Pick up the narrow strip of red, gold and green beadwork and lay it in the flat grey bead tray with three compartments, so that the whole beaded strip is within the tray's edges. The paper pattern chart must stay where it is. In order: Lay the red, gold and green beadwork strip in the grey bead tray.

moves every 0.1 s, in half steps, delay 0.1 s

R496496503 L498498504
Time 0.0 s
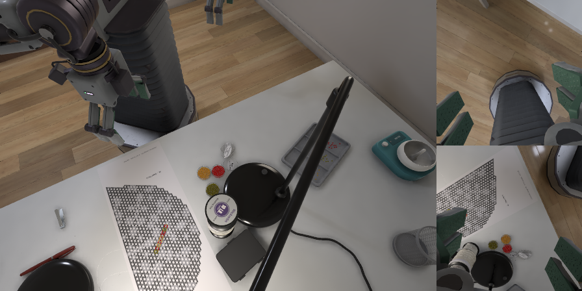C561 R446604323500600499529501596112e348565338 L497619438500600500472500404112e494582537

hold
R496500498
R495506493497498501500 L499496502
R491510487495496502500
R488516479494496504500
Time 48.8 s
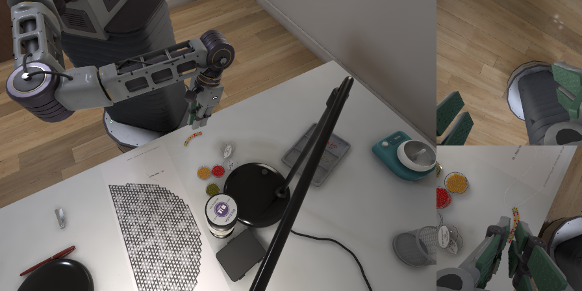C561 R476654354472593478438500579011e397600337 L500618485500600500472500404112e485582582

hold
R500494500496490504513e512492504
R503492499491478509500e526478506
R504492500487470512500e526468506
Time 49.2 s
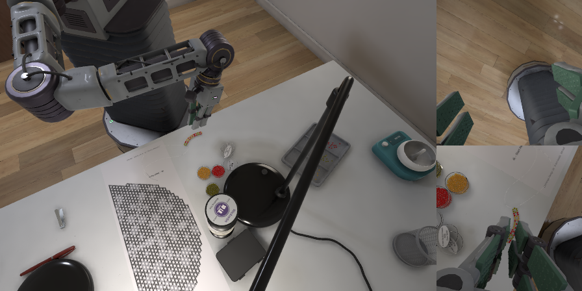C561 R477654354471593476436500577013e397599337 L500618485500600500472500404112e485582582

R503494499487468513500e523468507
R503490499486466511500e523460507
R503494499486466511500e521462506
R500494500486466511500
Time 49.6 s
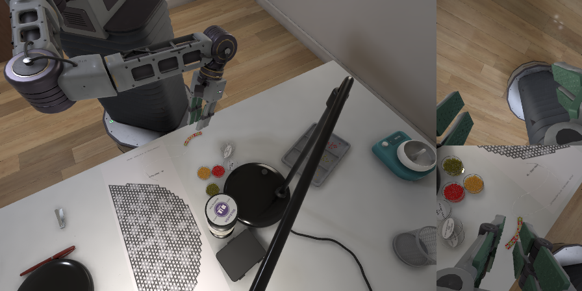C561 R478653354471587461420500559024e402591338 L500618485500600500472500404112e485581582

R504492502485466508500
R502496501484468505500
R501496503484466505500e505490503
R499496502484466505500
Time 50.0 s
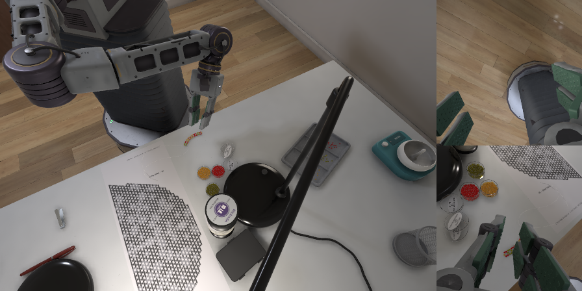C561 R479652354478580445407500537024e404588339 L500618485500600500472500404112e485581582

R499496502485466504500
R498498504485464504500
R498498504485464504500
R498500504484466501500
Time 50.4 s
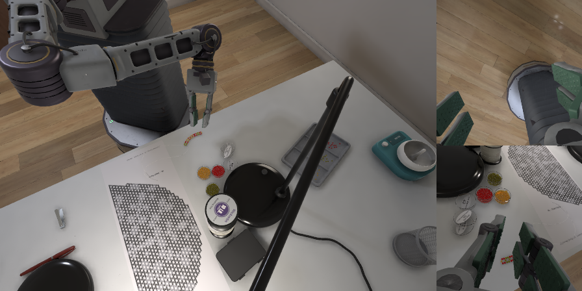C561 R479652354492573432401500511024e402587338 L500618485500600500472500404112e485581582

R498500504485466499500
R498500504487464498500
R498500504487464498500
R494502504486464497500
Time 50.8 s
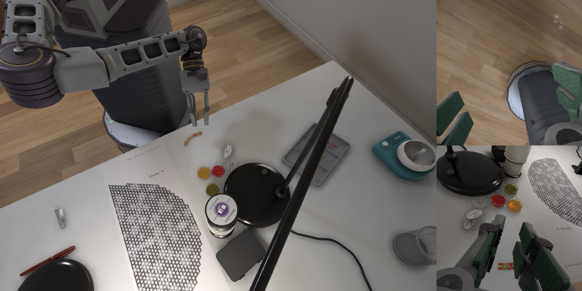C561 R479653355512565425401500484024e398586337 L500618485500600500472500404112e485581582

R494502504487464496500
R496502504488464496500
R496504504489464495500
R494504504489464495500
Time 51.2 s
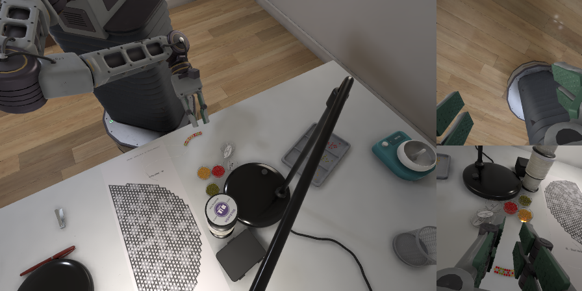C561 R478654355534557425409500459024e389587334 L500618485500600500472500404112e485581582

R492504503489464495500
R493504501492464494500
R492506503493464492500e419522496
R492506503493462492500
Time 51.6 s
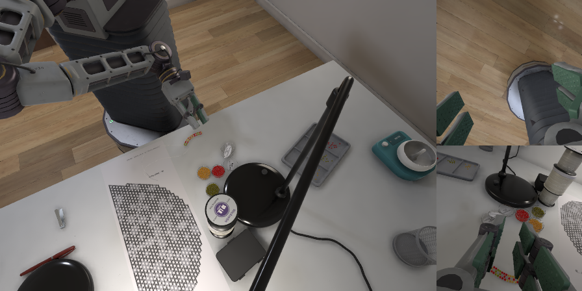C561 R477655356556549433423500436024e375589332 L500618485500600500472500404112e485581582

R492508503495462493500
R495506502496462491500
R493508501496462491500
R491508500495462493500
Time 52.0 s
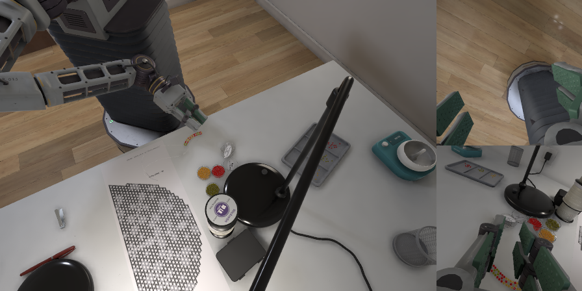C561 R476657356575542449444500417024e357593333 L500618485500600500472500404112e485582581

R491508500497462492500
R493508501497460492500
R494508499499462493500e452496516
R494508499499464493500e467494513
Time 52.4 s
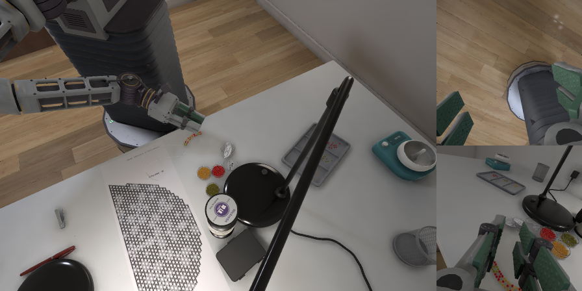C561 R474659356589536471470500405024e340594337 L500618485500600500472500404112e485582581

R494508499499466493500e470498512
R494506499500472496500
R495502497501480498500
R496502500501486498500
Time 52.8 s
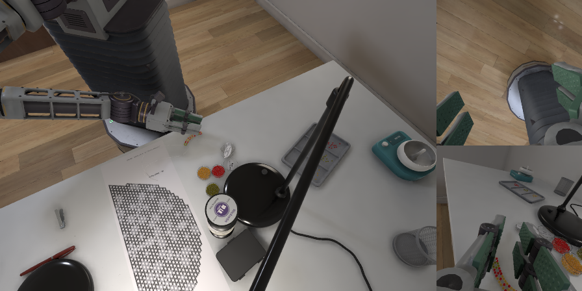C561 R473661356595532494493500400024e333594339 L500618484500600500472500404112e485582581

R497500501501486498500
R499498502499486497500
R497500501499486497500
R497500501501488498500
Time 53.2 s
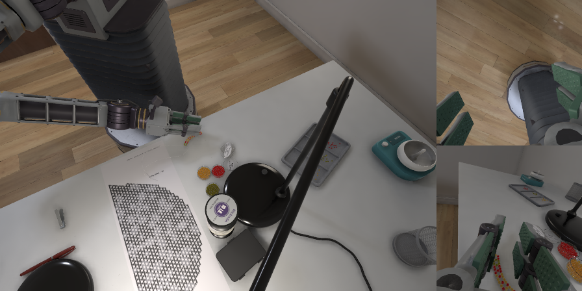C561 R473662356595531504504500400024e331596341 L500618485500600500472500404112e485582581

R499498502501490498500
R498498504499492497500
R496500503499492497500
R497500501500492500500
